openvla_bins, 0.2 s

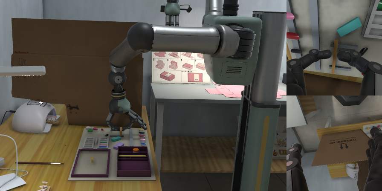R 139 -313 1650, -3 96 26, -2 26 -96, 126, tips 0 -75 145, 23 74 147, 0 74 147, -23 74 147. L -96 151 1431, 6 96 27, -100 7 -4, 9, tips 0 14 129, 23 -103 129, 0 -12 131, -23 -103 129. Base. Camera 565, 3 -96 -27

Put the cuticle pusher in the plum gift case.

128 128 128 128 128 128 255 128 128 128 128 128 128 128 128 128 128 128 128 129 135 131 128 130 128 18 128 128 128 128 128 128 128 128 128 128 128 128 128 128 128
